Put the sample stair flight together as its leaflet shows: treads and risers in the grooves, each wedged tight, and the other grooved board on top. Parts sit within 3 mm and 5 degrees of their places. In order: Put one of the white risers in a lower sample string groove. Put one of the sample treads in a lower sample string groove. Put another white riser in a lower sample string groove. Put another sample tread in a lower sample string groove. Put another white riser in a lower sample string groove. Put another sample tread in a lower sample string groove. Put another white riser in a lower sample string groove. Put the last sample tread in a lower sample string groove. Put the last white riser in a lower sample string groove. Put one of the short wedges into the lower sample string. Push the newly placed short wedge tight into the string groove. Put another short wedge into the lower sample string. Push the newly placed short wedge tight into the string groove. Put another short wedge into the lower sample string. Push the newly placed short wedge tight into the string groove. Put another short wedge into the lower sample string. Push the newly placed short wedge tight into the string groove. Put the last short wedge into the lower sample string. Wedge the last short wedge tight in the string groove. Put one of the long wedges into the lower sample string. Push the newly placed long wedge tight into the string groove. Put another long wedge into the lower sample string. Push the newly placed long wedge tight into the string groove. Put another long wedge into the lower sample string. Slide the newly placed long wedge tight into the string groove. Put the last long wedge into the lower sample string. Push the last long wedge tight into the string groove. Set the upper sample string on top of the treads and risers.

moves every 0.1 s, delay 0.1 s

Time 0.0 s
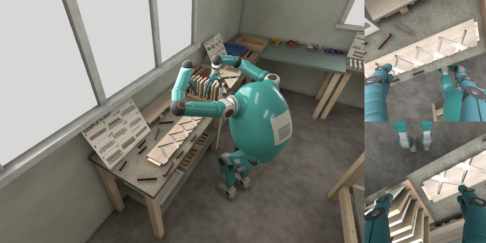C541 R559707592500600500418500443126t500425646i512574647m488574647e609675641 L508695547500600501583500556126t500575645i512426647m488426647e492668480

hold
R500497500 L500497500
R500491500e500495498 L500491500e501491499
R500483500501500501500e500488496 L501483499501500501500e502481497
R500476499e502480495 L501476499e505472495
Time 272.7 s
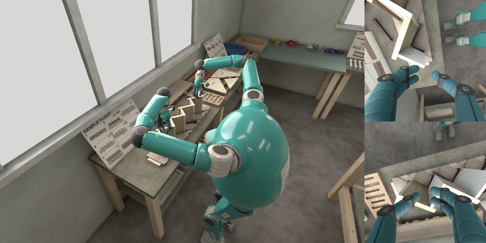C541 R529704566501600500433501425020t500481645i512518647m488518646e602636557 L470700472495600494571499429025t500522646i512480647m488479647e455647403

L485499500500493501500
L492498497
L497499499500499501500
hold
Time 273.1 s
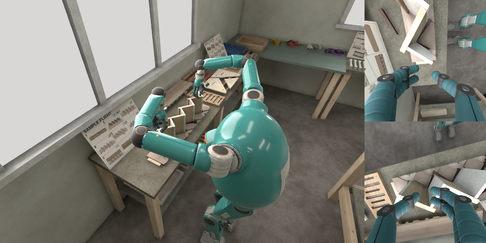C541 R529704566501600500433501425020t500481645i512518647m488518646e602636557 L464699473494600493577500436025t500522646i512480647m488479647e456648404

hold
hold
B500498500
B501495500
B502491500
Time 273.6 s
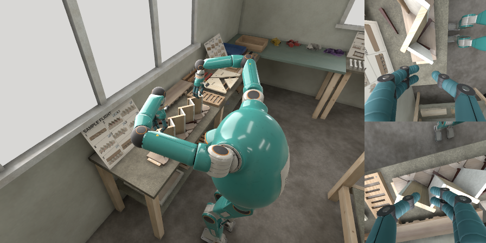C541 R529704566501600500433501425020t500481645i512518647m488518646e602636558 L464699473494600494577500436025t500522646i512480647m488479647e456648405

B503488500
B504484500
B505481500
B505478500
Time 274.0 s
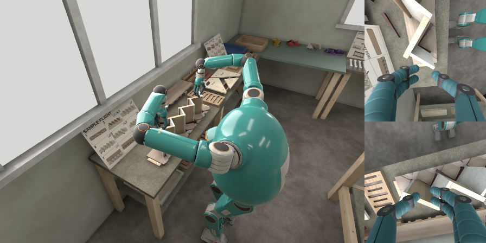C541 R530704571501600500433501425020t500481645i512518647m488518646e604636563 L466699478494600494577500436025t500522646i512480647m488479647e457648409

B506476500
B507473500
B507471500
B507468501
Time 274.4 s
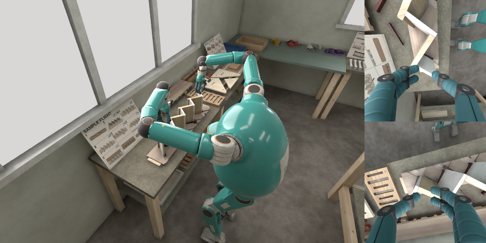C541 R534704583501600500433501425020t500481645i512518647m488518646e608636576 L470699490494600494577500436025t500522646i512480647m488479647e462648423

B508466501
B509465500
B509464500
B509463500
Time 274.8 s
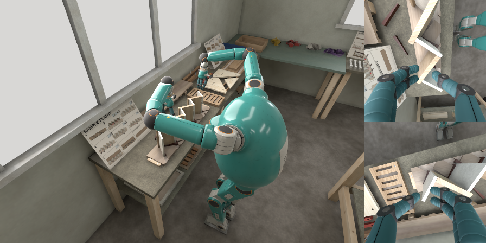C541 R539704598501600500433501425020t500481645i512518647m488518646e613636592 L475699505494600493577500436025t500522646i512480647m488479647e467648438

B509463500
B509462500
B509462500
B509463500
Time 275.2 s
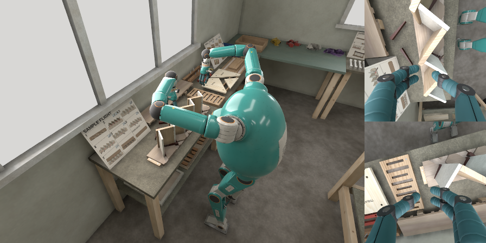C541 R543704613501600500434501425020t500481645i512518647m488518646e617636604 L479699520494600493577500436025t500522646i512480647m488479647e471648450

B509464501
B509464501
B508465500
B508467500
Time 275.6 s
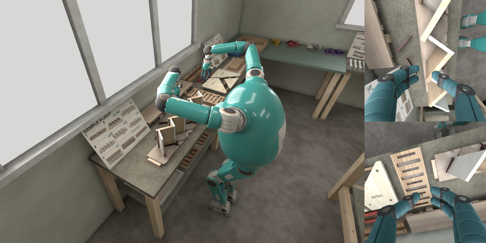C541 R549704631501600500434501425020t500481645i512518647m488518646e623636624 L485699537494600493577500436025t500522646i512480647m488479647e477648470

B507470500
B507472500
B506475500
B506477500
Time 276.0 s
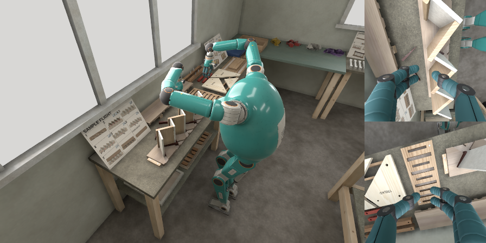C541 R552704642501600500434501425020t500481645i512518647m488518646e626636634 L488699549494600493577500436025t500522646i512480647m488479647e480648480

L500500499 B505480500
B504483500
B503487500
B502490500
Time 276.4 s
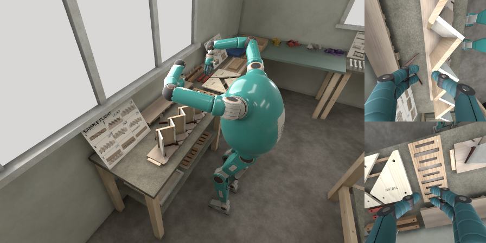C541 R555704652501600500434501425020t500481645i512518647m488518646e629636644 L491699559494600493577500436025t500522646i512480647m488479647e483648490

B502493500
hold
hold
hold
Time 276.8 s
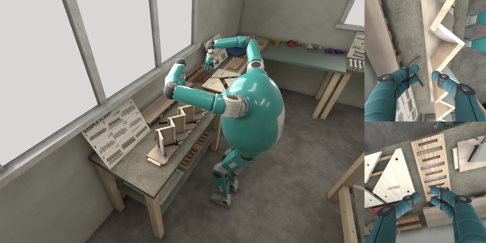C541 R556704655501600500434501425020t500481645i512518647m488518646e629636646 L492699561494600493577500436025t500522646i512480647m488479647e484648492

hold
hold
hold
hold
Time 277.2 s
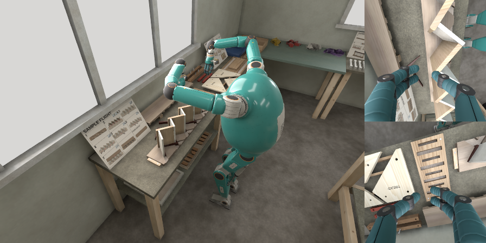C541 R556704654501600500434501425020t500481645i512518647m488518646e629636646 L492699561494600493577500436025t500522646i512480647m488479647e484648492

hold
L494499504500498500500
L488500507500495500500
L483508502499493500500
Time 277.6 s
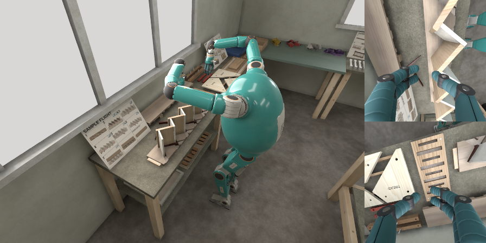C541 R556704654501600500434501425020t500481645i512518647m488518646e629636646 L489699563494600493579500439025t500522646i512480647m488479647e484648493

L480516495499492501500
L480521490500492501500
L481522488500492501500
L482522488500492500500
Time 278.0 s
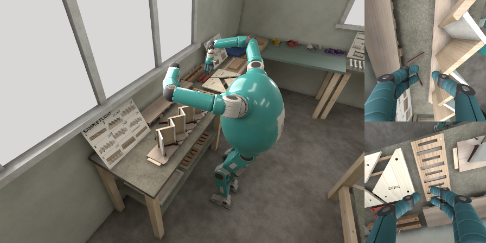C541 R556704654501600500434501425020t500481645i512518647m488518646e629636646 L481708559495599491586500449025t500522646i512480647m488479647e483652490

L482521488500493500500
L483522487500493500500
L483522487499493501500
L483523487499493501500
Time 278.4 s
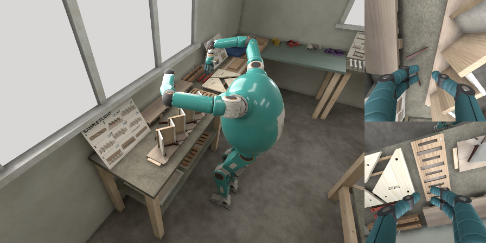C541 R556704654501600500434501425020t500481645i512518647m488518646e629636646 L474716554496599491591500458025t500522646i512480647m488479647e481656486

L483522487500493500500
L483522486500493500500
L483522486500493500500
L483523487500493500500
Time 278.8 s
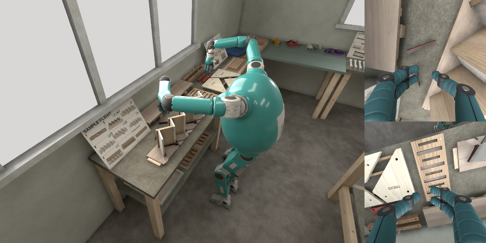C541 R556704654501600500434501425020t500481645i512518647m488518646e629636646 L466726548497599489595500468025t500522646i512480647m488479647e481660482

L484523487500493501500
L484522487500494501500
L484522486499494500500
L484523486499493500500
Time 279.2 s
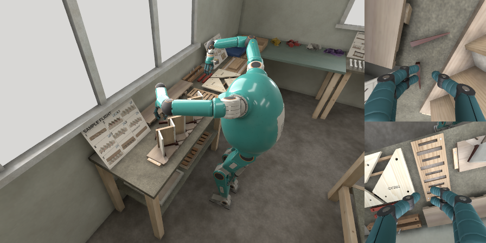C541 R556704654501600500434501425020t500481645i512518647m488518646e629636646 L458737542498599488598500479025t500522646i512480647m488479647e481667478

L485523488500494500500
L488522490500495501500
L491520492500496501500
L496511495
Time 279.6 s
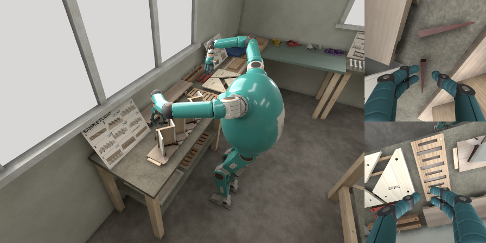C541 R556704654501600500434501425020t500481645i512518647m488518646e629636646 L453746537498599488599500487025t500522646i512480647m488479647e481670477

L499503498
hold
hold
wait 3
L499507499500499500500
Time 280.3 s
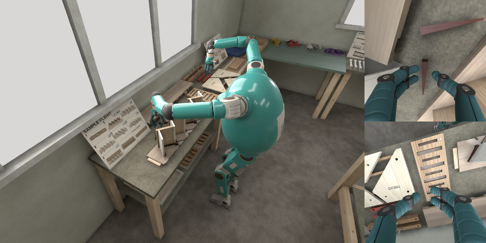C541 R556704654501600500434501425020t500481645i512518647m488518646e629636646 L452748537498599488599500488025t500522646i512480647m488479647e481672477

L499513498
L499515498500499500500
L498514498500499500500
L499514498
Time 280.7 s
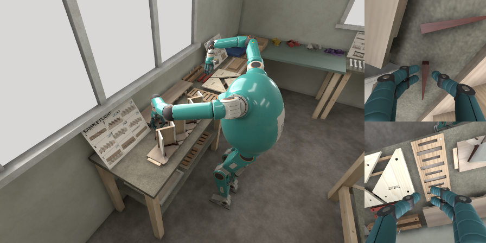C541 R556704654501600500434501425020t500481645i512518647m488518646e629636646 L451754536499599488599500489025t500522646i512480647m488479647e482675478

L500511499
L500506500
hold
hold
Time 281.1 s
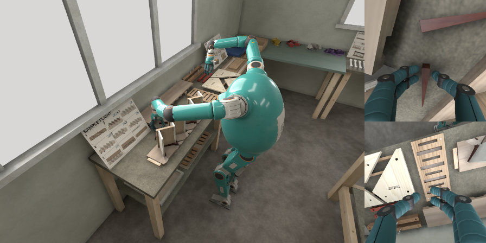C541 R556704654501600500434501425020t500481645i512518647m488518646e629636646 L451757536499599488599500489025t500522646i512480647m488479647e482677478

Lt500495500i500504500m500506500
Li500505500
Lt500495500i500505500m500506500
Lt500495500i500505500m500507500
Lt500495500i500505500m500506500
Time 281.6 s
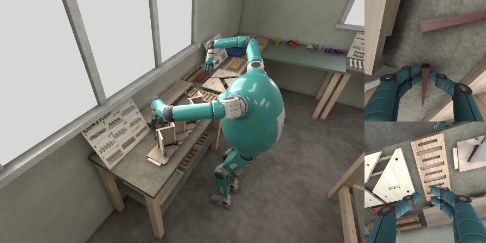C541 R556704654501600500434501425020t500481645i512518647m488518646e629636646 L451757536499599488599500489014t500516646i512485647m488486647e482677478

Lt500495500i500505500m500507499
Lt500499500i500501500m500503499
Lt500490495i500507497m500509496
Lt500480490i500514493m500516493
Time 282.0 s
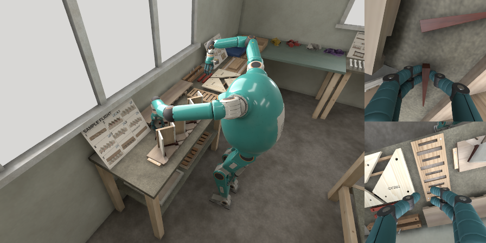C541 R556704654501600500434501425020t500481645i512518647m488518646e629636646 L451757536499599488599500489010t500515646i512487647m488488647e482677478

Lt500474486i500520491m500520490
Li500519491m500520490
L501499500i500519491
L501491501500502500500m500520490
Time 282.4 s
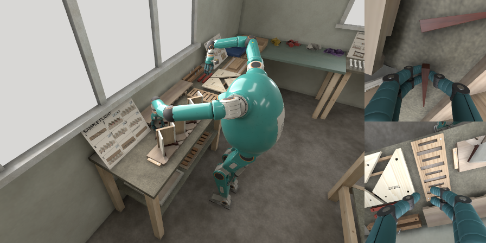C541 R556704654501600500434501425020t500481645i512518647m488518646e629636646 L451757536499599488599500489008t500513645i512488646m488489647e482677478

L502485502500504500500
L506495505500510501500
L510507507500515501500
L515502507500516500500
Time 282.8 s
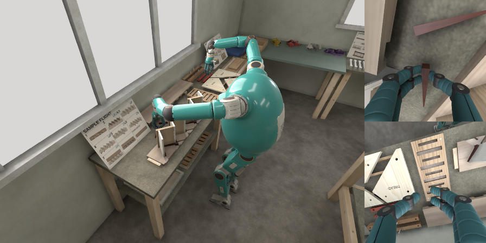C541 R556704654501600500434501425020t500481645i512518647m488518646e629636646 L453755537496599488598501478007t500513645i512488646m488489647e482675477

L518488506500515501500
L518477504501512501500
L518473502501510500500
L516471502500508500500
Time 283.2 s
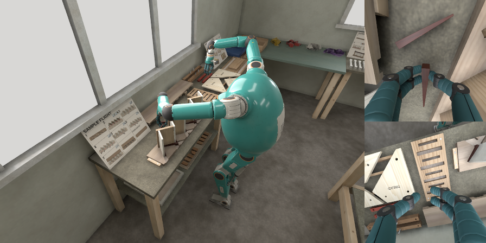C541 R556704654501600500434501425020t500481645i512518647m488518646e629636646 L462747539492599491590503457007t500513645i512488646m488489647e480670474

L515471502500507500500
L515471501500506500500
L514470500500505500500
L514469501500504500500
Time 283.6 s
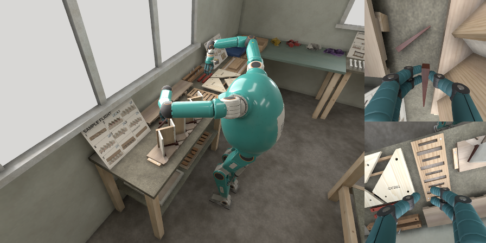C541 R556704654501600500434501425020t500481645i512518647m488518646e629636646 L469734540490599492585504448007t500513645i512488646m488489647e479663471

L514470501500504499500
L514471500500505499500
L515471500500505500500
L516471500500504500500
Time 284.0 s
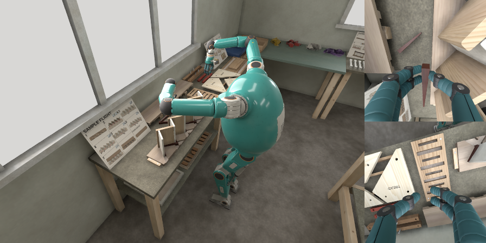C541 R556704654501600500434501425020t500481645i512518647m488518646e629636646 L475720540490599493581504442007t500513645i512488646m488489647e479656470

L518473499499503500500
L520474498500503500500
L522476497500503500500
L524478496500503500500
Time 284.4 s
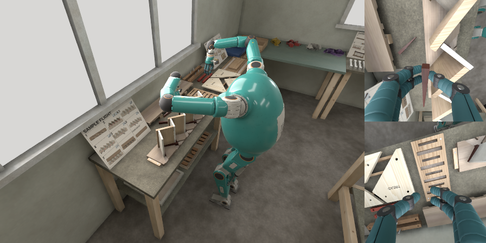C541 R556704654501600500434501425020t500481645i512518647m488518646e629636646 L484709539489599493578504438007t500513645i512488646m488489647e480650469

L527482496
L529489494
L530495492500499499500e501493501
L530503491500498499500
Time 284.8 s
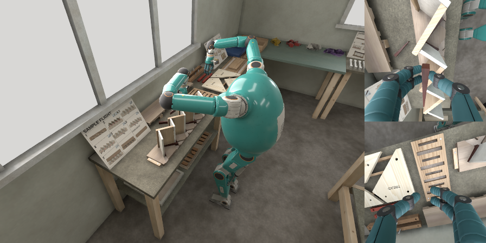C541 R556704654501600500434501425020t500481645i512518647m488518646e629636646 L495704536489599493577505437007t500513645i512488646m488489647e480648469

L530509491
L529514491
L526518491500501500500
L524521492500504500500
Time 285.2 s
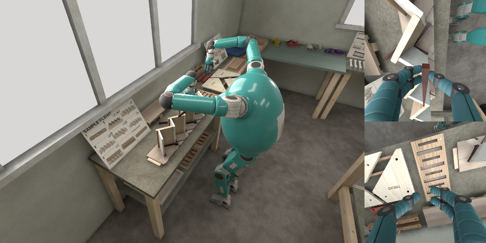C541 R556704654501600500434501425020t500481645i512518647m488518646e629636646 L508708532489599493578504438007t500513645i512488646m488489647e480648470

L522523493500507499500
L519526494501510500500
L516528495501512500500
L515529496501513500500
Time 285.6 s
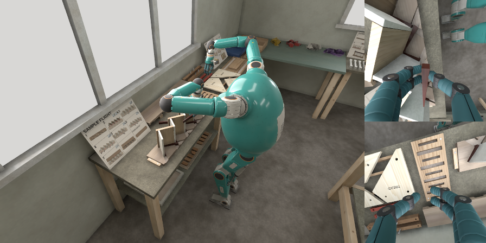C541 R556704654501600500434501425020t500481645i512518647m488518646e629636646 L517719529488599495570505429007t500513645i512488646m488489647e479654472

L513530497501514501500
L510531497501516501500
L509531497501517500500e502517502
L506531498501517500500
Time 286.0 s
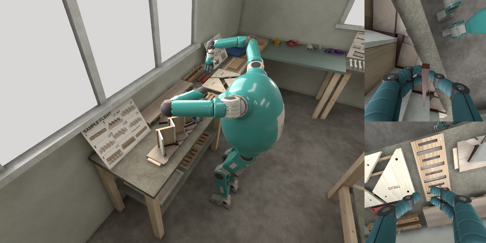C541 R556704654501600500434501425020t500481645i512518647m488518646e629636646 L523735528487599500549507413007t500513645i512488646m488489647e480665474

L503531498501516501500
L497527498501512501500
L492521499501508500500
L494511500500504500500
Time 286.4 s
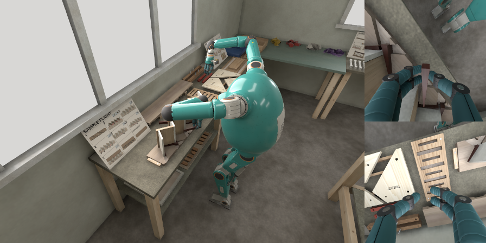C541 R556704654501600500434501425020t500481645i512518647m488518646e629636646 L522746527486599504532508406007t500513645i512488646m488489647e480672472

L498503500
hold
hold
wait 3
L493503501500501500500
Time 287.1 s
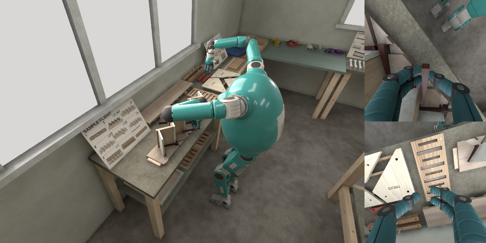C541 R556704654501600500434501425020t500481645i512518647m488518646e629636646 L521747527486599504531508405007t500513645i512488646m488489647e480672472

L485506501
L482507501499501500500
L484508502499502500500
L490509501
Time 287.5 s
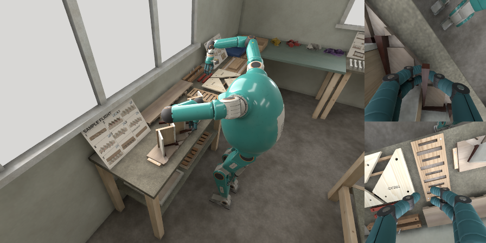C541 R556704654501600500434501425020t500481645i512518647m488518646e629636646 L515750528486599503529507404007t500513645i512488646m488489647e480671469

L496509500
L500510500
L500510500
hold
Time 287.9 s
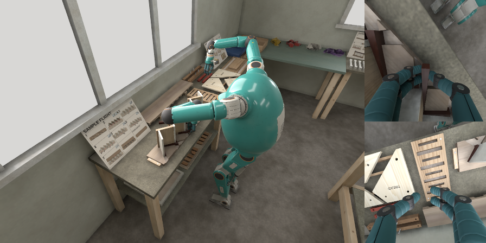C541 R556704654501600500434501425020t500481645i512518647m488518646e629636646 L513755528486599503528507404007t500513645i512488646m488489647e481674468

L501501500
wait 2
Lt500482491i500515493m500515493
L500501500t500494498i500505498m500505498
Lt500501500i500499500m500499500
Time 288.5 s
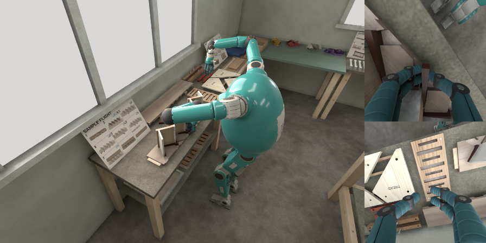C541 R556704654501600500434501425020t500481645i512518647m488518646e629636646 L514755528486599503528507404008t500513645i512487646m488489647e481674468

Lt500502500i500498500m500498500
Lt500503500i500497500m500497500
Lt500504500i500496500m500497500
Lm500497500
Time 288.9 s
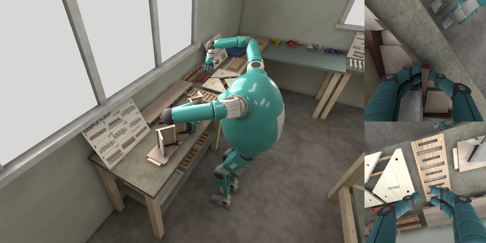C541 R556704654501600500434501425020t500481645i512518647m488518646e629636646 L514755528486599503528507404013t500516645i512486646m488486647e481674468

Lt500501500i500495501
Li500495501
hold
Li500494501
hold
Li500494501
hold
L501499501i500493502
L505494503
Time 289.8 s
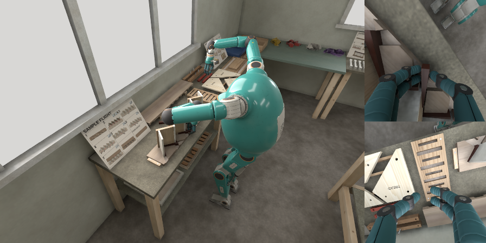C541 R556704654501600500434501425020t500481645i512518647m488518646e629636646 L514755528486599503528507404017t500518645i512484646m488484647e481674468

L510489504499500499500
L516489501498500498500
L522493499498500497500t500501500i500503500m500498500
L525499498498500496500i500504499
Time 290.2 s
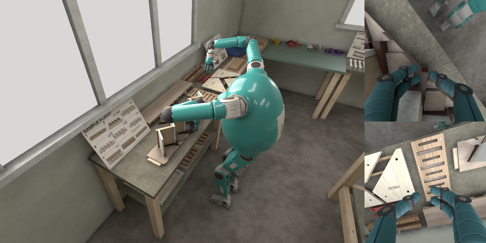C541 R556704654501600500434501425020t500481645i512518647m488518646e629636646 L519751528488599502528505404020t500518645i512478647m488483647e481673471

L522503497498499496500i500504499
L512507497499500497500t500501500
L501510498499500498500
L494507498
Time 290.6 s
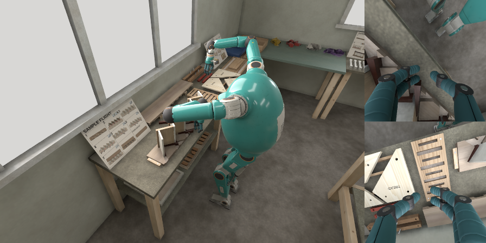C541 R556704654501600500434501425020t500481645i512518647m488518646e629636646 L527753527493600500529501404020t500519645i512481647m488482647e482676475

L490502497
L486500495
L484500495
L483500494
